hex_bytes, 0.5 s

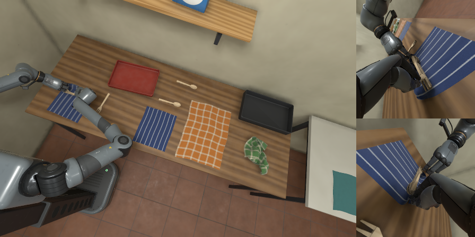R -472 1108 520, 11 95 30, -93 0 36, 0, tips 16 41 124, 24 52 125, 6 44 123, -14 43 56. L -618 1092 565, 13 95 30, -93 1 36, 0, tips 16 -40 123, 24 -53 125, 6 -53 124, -13 -41 62. Base. Camera 1146, 11 94 33, 99 -11 0

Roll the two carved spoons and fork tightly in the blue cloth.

800800800800800800FFF8008008008008008008008008008008008006AD81B86A7ECAF97FE8A77FC8D97FD8157317F58007337F6800806828800800800
